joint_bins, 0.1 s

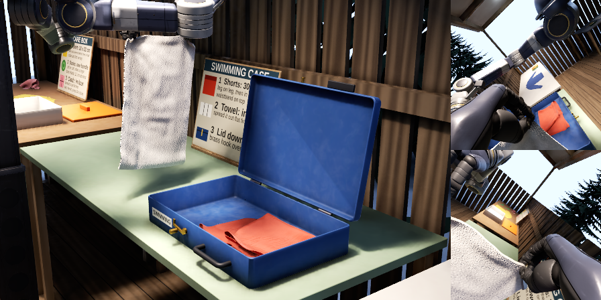R joints 38 88 -80 79 -49 55 128, 530 -9 539, 6 42 -91, 13 90 42, 0, tips 16 47 121, 22 59 126, 4 51 122, -13 51 122, -28 53 109. L joints 48 69 -62 123 107 -66 -20, 315 3 553, 0 -42 -91, 0 91 -42, 0, tips 14 -47 121, 23 -51 125, 4 -52 124, -12 -48 122, -28 -50 109. Torso joints 840. Base. Camera -512 -1679 716, 56 78 -28, 81 -59 -1

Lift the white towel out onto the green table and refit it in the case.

128 128 128 128 128 128 128 0 128 128 128 128 128 128 128 128 128 128 128 128 128 128 128 128 128 128 128 128 128 128 0 128 128 128 128 128 128 128 128 128 128 128 128 128 128 128 128 128 128 128
